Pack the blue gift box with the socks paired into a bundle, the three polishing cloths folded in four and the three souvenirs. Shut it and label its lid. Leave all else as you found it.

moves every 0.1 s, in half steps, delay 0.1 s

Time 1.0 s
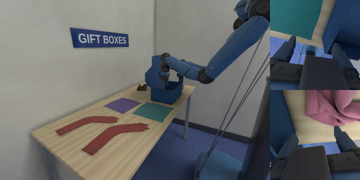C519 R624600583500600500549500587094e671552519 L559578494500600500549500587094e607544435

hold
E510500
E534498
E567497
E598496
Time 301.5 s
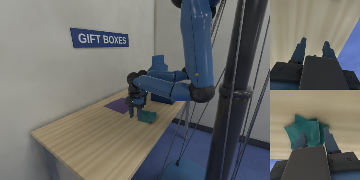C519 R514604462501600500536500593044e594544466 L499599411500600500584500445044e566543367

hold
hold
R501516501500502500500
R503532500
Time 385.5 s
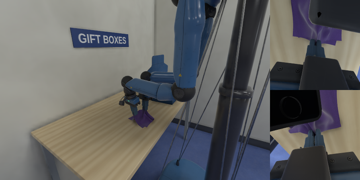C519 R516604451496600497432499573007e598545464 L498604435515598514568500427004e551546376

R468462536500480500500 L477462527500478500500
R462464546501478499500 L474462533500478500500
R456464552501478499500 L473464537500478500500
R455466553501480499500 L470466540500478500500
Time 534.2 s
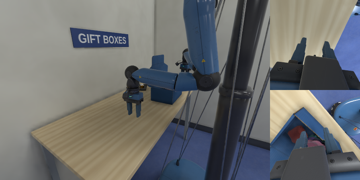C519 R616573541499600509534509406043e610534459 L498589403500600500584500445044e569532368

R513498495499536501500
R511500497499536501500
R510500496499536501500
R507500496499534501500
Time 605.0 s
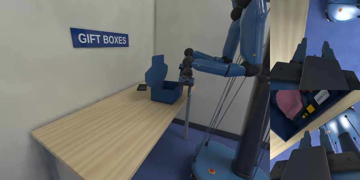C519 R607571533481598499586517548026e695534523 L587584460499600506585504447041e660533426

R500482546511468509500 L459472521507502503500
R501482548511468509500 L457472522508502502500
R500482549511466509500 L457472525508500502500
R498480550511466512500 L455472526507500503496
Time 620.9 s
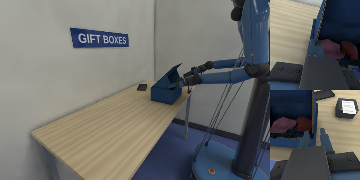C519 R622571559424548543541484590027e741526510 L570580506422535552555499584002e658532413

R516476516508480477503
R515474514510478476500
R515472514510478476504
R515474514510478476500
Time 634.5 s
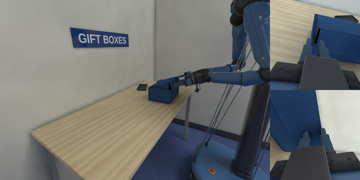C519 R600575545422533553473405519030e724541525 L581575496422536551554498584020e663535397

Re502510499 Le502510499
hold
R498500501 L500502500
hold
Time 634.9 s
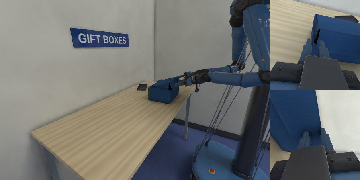C519 R600576545422533553473405519030e724544525 L581575496422536551554498584020e663537397

hold
L498498501500502500497
L492488506491510501500
L485476510481518501500
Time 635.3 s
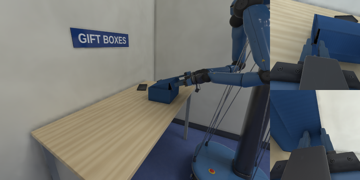C519 R600576545422533553473405519030e724544525 L581574497423536552556499583020e664537397

L481468515480522502500
L478464518481522501500
L477462519480522502494
L475464520478524503492
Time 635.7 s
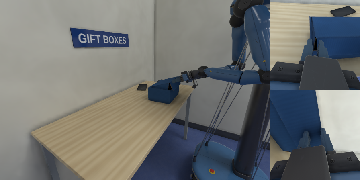C519 R600576545422533553473405519030e724544525 L577567500431544558568512573011e668538403

L475472520478526503500
L472480522480526502500
L471490528480526502500
L472500537477526502500
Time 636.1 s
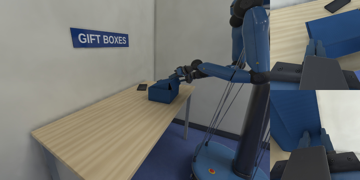C519 R600576545422533553473405519030e724544525 L571561505441552562580524556008e665542414

L473506548477524502500
L472508561478524503503
L474510572478526503503
L476510578477524502492
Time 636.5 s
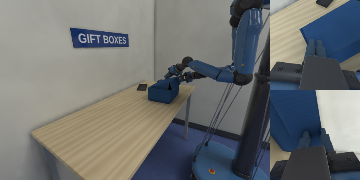C519 R600576545422533553473405519030e724544525 L565563516452561563588533534008e652546426

L478510581477524502500
L479510583478524500500
L482512579478524500500
L484512572478524503500
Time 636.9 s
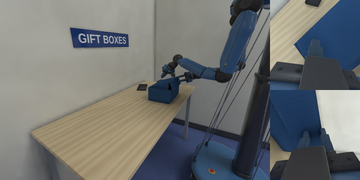C519 R600576545422533553473405519030e724544525 L561565532461570560591538514000e636545441

L485514566480524502500
L484516565481522501500
L485518566482520503500
L488522567482520503500
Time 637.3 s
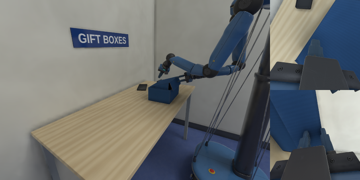C519 R600576545422533553473405519030e724544525 L557569549471580553591540489000e625541456

L490526566481522501500
L487528562481520501500
L489530558482520503500
L492532552482520503500
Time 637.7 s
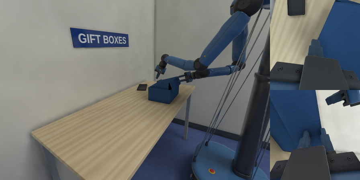C519 R600576545422533553473405519030e724544525 L554575564478586545587538469000e616532471

L496530539482520503500
L498528528482520503500
L499528516487514502500
L500528510
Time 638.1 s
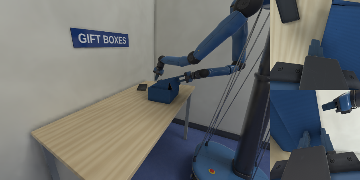C519 R600576545422533553473405519030e724544525 L554582572482592536580535452000e609521484

L502528506
L502528506
L501524504
L501520504
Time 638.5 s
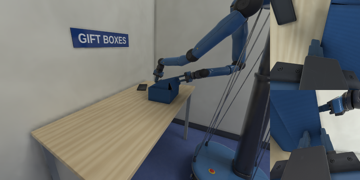C519 R600576545422532553473405519030e724544525 L554588573483592535580534450000e608517488

L501514502
hold
hold
hold
R496498501500500500505
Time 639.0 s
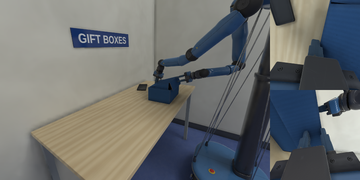C519 R600576545422533553473405519030e724544525 L554591574483592535580534451000e607516489

R492496503500500500510
R492494506
R490492507499500498500
R490488507497500495500
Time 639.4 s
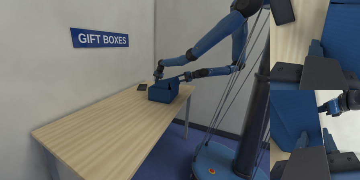C519 R599575546422533553473406519040e724544525 L554590574482592536580534451000e607516489

R490484507494500492500
R490480507493500490500
R492478506495500489500
R490478507495500489500
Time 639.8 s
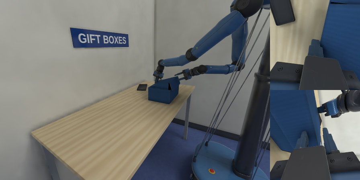C519 R598571547424540551467409523040e722544524 L554590574482592536580534451000e607516489

R489478505493500490500
R489482505494500492500
R491488504495500493500
hold
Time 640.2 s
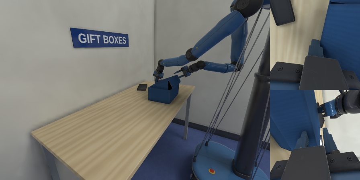C519 R596567547427548548460412527040e719545523 L554590574482592536580535451000e607516489

R495498503
hold
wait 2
R500500500499498496508
R502500496497494492515
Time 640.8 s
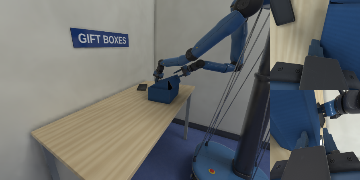C519 R596566547428550548459413528040e718545523 L554590574482592536580535451000e607515489

R505506494494494492500
R508516494495498493516
R511522495497500495500
R509522496497500495500
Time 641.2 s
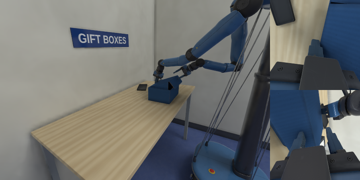C519 R597568546429555544453417529055e718545523 L554590574482592535580534450000e607516489

R500518500
R492512506500500500497
R486506507500500500500
R482504510500500500494
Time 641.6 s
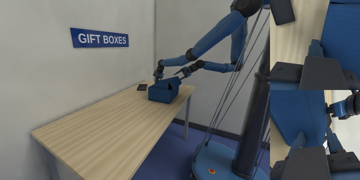C519 R598572546430557543452418530056e718545523 L554591574482592536580534451000e607516489

R481500511
R482496510
R489496508
R492496506
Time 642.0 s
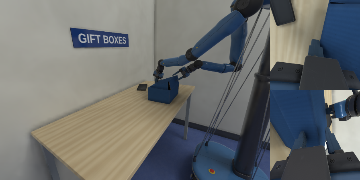C519 R595572548431558543451419531050e715546522 L554590574482592536580535451000e607515489

hold
L504502499499502498500
hold
hold
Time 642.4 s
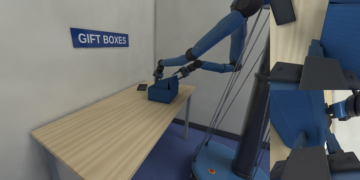C519 R595572548431558543451419531050e715546522 L553590574482592536580535451000e607515489

R505502497502500503506
R515506490502500503518
R522504487501500502500
R522498487501500502532
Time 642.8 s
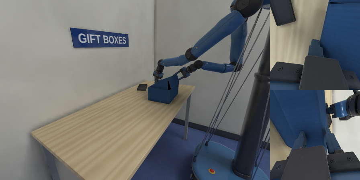C519 R596573547431558543451418530050e717545522 L553590574483592536580534450000e607515489

R521500488
R515504490500500500517
R513508491
R511508492
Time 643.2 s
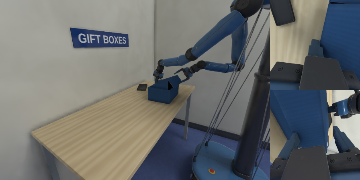C519 R601573544430557543451418530094e721545523 L554590574483592536580534450000e607515489

hold
hold
R500500500
hold
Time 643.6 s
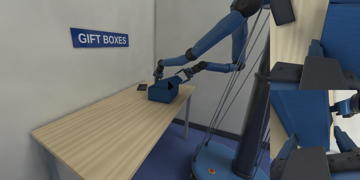C519 R602574543430557543451418530094e723544524 L554590574483592536580534450000e607515489

hold
R498492501498500497500
R497484502495500493500
R495480503494500492500
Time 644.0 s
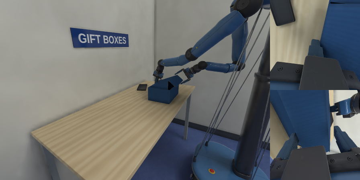C519 R602574543431558543451419531094e722544523 L554590574483592536580534450000e607515489

R495480503494500492500
R495480503495500489500
R493480505495500489500
R495482503494500492500
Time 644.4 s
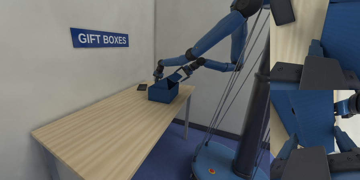C519 R601569544435565540445424534094e718545523 L554590574483592536580534450000e607515489

R497486502497500495500
R498492501498500497500
hold
hold
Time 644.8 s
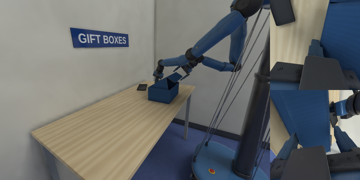C519 R600566545438569538442427536094e714546522 L554590574483592536580534450000e607515489

hold
R507492495
R513484491
R518482490
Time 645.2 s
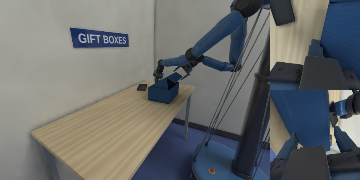C519 R601565544438569538442427537094e714546522 L554590574483592536580534450000e607515489

R516482491500500500488
R510482493
R503486498500500500474
R495490503501500502500
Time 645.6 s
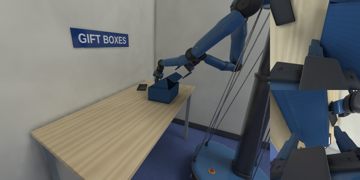C519 R604562542438569538442428537094e716545523 L554590574483592536580534450000e607515489

R489494508501500502471
R482498510501500502500
R479500512501500502497
R479504512501500502500
